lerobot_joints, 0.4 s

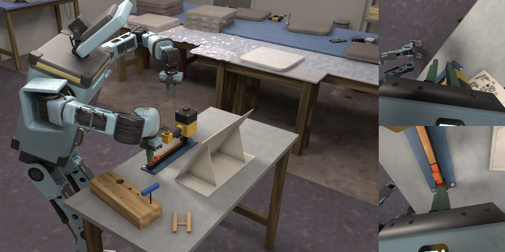R joints 110 23 -112 115 -101 71 -142, 372 -69 58, 0 -1 -100, 83 -55 1, 0. L joints 129 63 -107 120 96 -86 141, 417 302 209, 1 1 -100, 100 -8 1, 20. Torso joints 452. Base. Camera 675 -1518 1042, -8 87 -48, 99 10 2
{"right_j1.pos": 110.2, "right_j2.pos": 22.9, "right_j3.pos": -111.6, "right_j4.pos": 115.3, "right_j5.pos": -100.5, "right_j6.pos": 71.1, "right_j7.pos": -142.2, "right_grip.pos": 0, "left_j1.pos": 129.2, "left_j2.pos": 63.2, "left_j3.pos": -106.6, "left_j4.pos": 119.8, "left_j5.pos": 96.5, "left_j6.pos": -85.8, "left_j7.pos": 140.6, "left_grip.pos": 18, "t1.pos": 451.6, "forward.pos": 0.0, "left.pos": 0.0, "turn_left.pos": 0.0}

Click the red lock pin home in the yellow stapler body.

{"right_j1.pos": 108.5, "right_j2.pos": 22.4, "right_j3.pos": -112.8, "right_j4.pos": 113.8, "right_j5.pos": -102.2, "right_j6.pos": 69.8, "right_j7.pos": -142.5, "right_grip.pos": 0, "left_j1.pos": 129.5, "left_j2.pos": 63.1, "left_j3.pos": -106.4, "left_j4.pos": 119.4, "left_j5.pos": 96.7, "left_j6.pos": -86.0, "left_j7.pos": 140.2, "left_grip.pos": 18, "t1.pos": 450.0, "forward.pos": -0.1, "left.pos": 0.2, "turn_left.pos": 0.0}
